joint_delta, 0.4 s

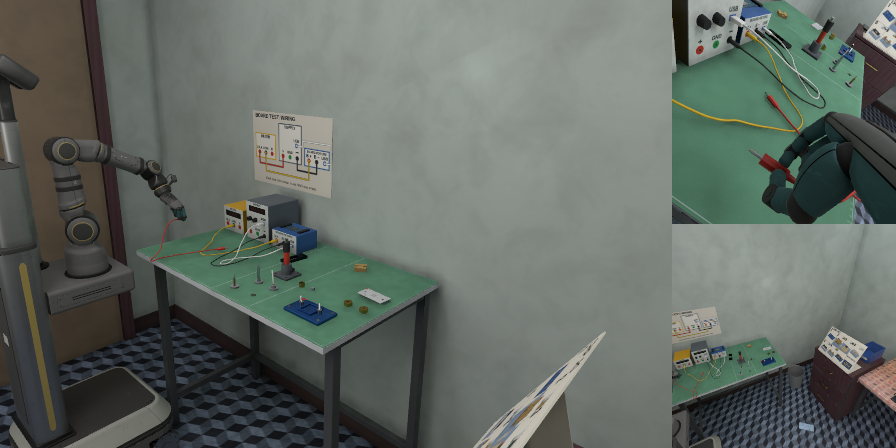R joints 20 -13 22 128 -32 56 114, 393 -64 92, 26 11 -96, -1 -99 -12, 0, tips 15 29 90, 16 47 91, 6 38 52. Torso joints 404. Base. Camera -534 -1682 649, 71 63 -30, 67 -74 2

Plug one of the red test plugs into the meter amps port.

R493725532380358456667499t501512494i503488492m500500500 B500500500
